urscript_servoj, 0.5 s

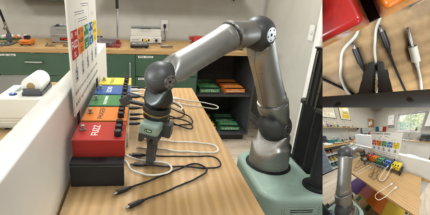R joints -31 22 1 88 -5 67 54, 506 273 13, 8 -3 -100, -34 -94 0, 4. Torso joints 334. Camera 536 941 409, -7 -93 -35, -100 7 3
servoj([-0.5432, 0.3808, 0.0203, 1.5391, -0.0845, 1.1667, 0.9449])
rq_move(245)
set_torso([0.334])

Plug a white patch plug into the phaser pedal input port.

servoj([-0.5510, 0.3581, 0.0237, 1.5447, -0.0853, 1.1844, 0.9506])
rq_move(254)
